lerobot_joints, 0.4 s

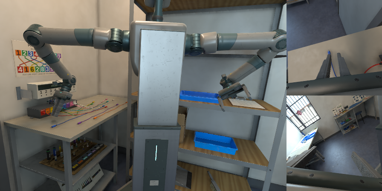R joints 69 111 -133 137 -83 94 -101, -118 -427 1048, -89 31 -33, 45 66 -60, 128. L joints 58 97 -112 116 -117 71 0, 134 650 875, -43 25 -87, 51 86 0, 22. Torso joints 847. Base. Camera -889 128 1235, 98 -7 -20, -6 -100 4
{"right_j1.pos": 68.9, "right_j2.pos": 111.0, "right_j3.pos": -133.5, "right_j4.pos": 136.6, "right_j5.pos": -83.4, "right_j6.pos": 93.7, "right_j7.pos": -101.1, "right_grip.pos": 100, "left_j1.pos": 57.6, "left_j2.pos": 96.6, "left_j3.pos": -111.6, "left_j4.pos": 116.0, "left_j5.pos": -116.7, "left_j6.pos": 71.1, "left_j7.pos": 0.1, "left_grip.pos": 17, "t1.pos": 847.0, "forward.pos": 0.0, "left.pos": 0.0, "turn_left.pos": 0.0}

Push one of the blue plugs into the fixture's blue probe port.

{"right_j1.pos": 69.6, "right_j2.pos": 110.8, "right_j3.pos": -134.3, "right_j4.pos": 136.3, "right_j5.pos": -83.6, "right_j6.pos": 93.6, "right_j7.pos": -101.1, "right_grip.pos": 100, "left_j1.pos": 61.6, "left_j2.pos": 97.0, "left_j3.pos": -119.6, "left_j4.pos": 115.0, "left_j5.pos": -115.3, "left_j6.pos": 67.4, "left_j7.pos": 5.5, "left_grip.pos": 17, "t1.pos": 849.3, "forward.pos": 0.0, "left.pos": 0.0, "turn_left.pos": 0.0}
